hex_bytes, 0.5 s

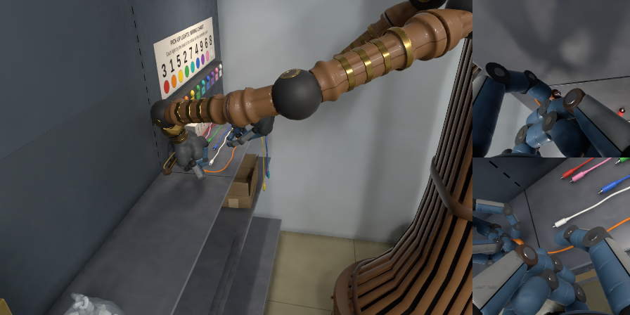R -45 545 1128, -77 63 8, 63 77 6, 0, tips 0 26 138, 19 0 179, 0 -23 90, -20 -1 179. L -150 618 1037, 26 91 34, -92 34 -20, 0, tips 0 -29 138, 13 0 158, 0 22 90, -13 0 158. Base. Camera 1641, -2 48 88, 100 5 0

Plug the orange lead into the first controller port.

42A8DEAA48D049C69FFFF80080080080080080080080080080080080089F84E7B284485791BFFF800800800800800800800800800800800800800800800
